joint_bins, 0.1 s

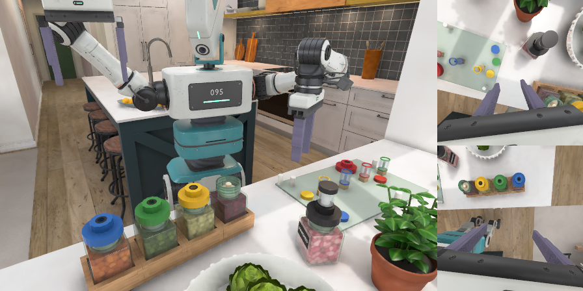R joints -5 136 35 80 -43 115 -161, 343 -376 408, 0 0 -100, 0 -100 0, 128. L joints 109 24 -88 80 -75 102 -88, 498 114 203, 1 0 -100, 56 -83 1, 58. Torso joints 391. Base. Camera 1027 -321 500, -86 32 -39, 35 94 0

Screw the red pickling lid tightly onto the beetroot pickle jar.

128 128 128 128 128 128 128 255 128 142 126 141 129 126 163 116 128 128 128 128
